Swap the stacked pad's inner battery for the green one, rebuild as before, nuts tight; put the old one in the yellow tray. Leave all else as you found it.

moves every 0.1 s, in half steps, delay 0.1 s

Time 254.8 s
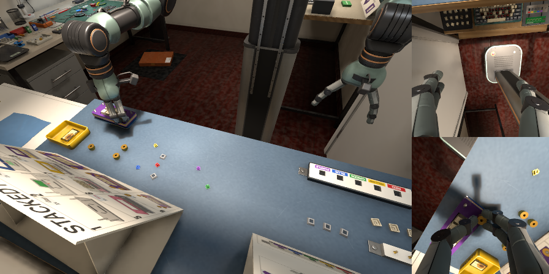C548 R430606369500600500521500402005t500488645i512510647m488510647e459545442 L596603368500600501412499548126t500575645i512426647m488426647e633530436

R500500502500608500500
R500498502500608500500
R500498502500610500500
R498500502500610500500
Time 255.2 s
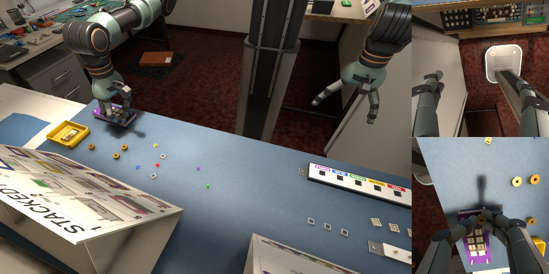C548 R430606368500600500444500417005t500488645i512510647m488510647e460545442 L596603368500600501412499548126t500575645i512426647m488426647e633530436

R501498504500610500500
R501498504500608500500
R501500504500608500500
R499498504500608500500
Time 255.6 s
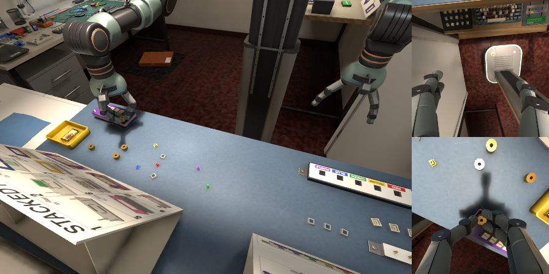C548 R431606368500600500401500486005t500488645i512510647m488510646e460545442 L596603368500600501412499548126t500575645i512426647m488426647e633530436

R499498504500608500500
R501500504500608500500
R501498504500608500500
R501498504502610500500
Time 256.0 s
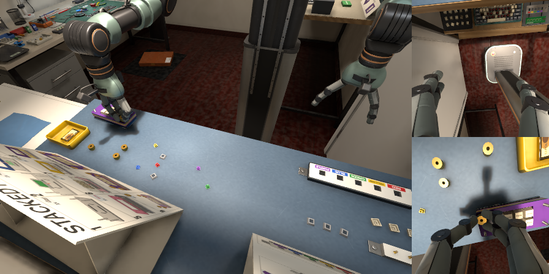C548 R431606368499600499422500563005t500488645i512510646m488510646e460545442 L596603368500600501412499548126t500575645i512426647m488426647e633530436

R501500504500608500500
R501498504500610500500
R501498504500600500500
R500498502500562500500
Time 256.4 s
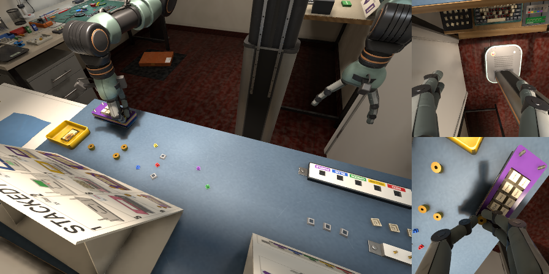C548 R431606368500600500493500600005t500488645i512510646m488510646e460545442 L596603368500600501412499548126t500575645i512426647m488426647e633530436

R500498502500522500500
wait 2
Rt500511495i500492496m500491496
Rt500504499i500497499m500497499
Rt500499500i500501500m500501500
Rt500498500i500502500m500502500
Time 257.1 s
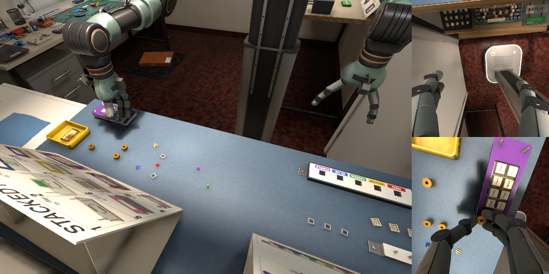C548 R430606368500600500511500599007t500486646i512511647m488511647e460545442 L596603368500600501412499548126t500575645i512426647m488426647e633530436

Rt500497500i500503500m500503500
Rt500496500i500504500m500504500
Rt500495500i500507500m500507500
Rt500497500i500505500m500505500
hold
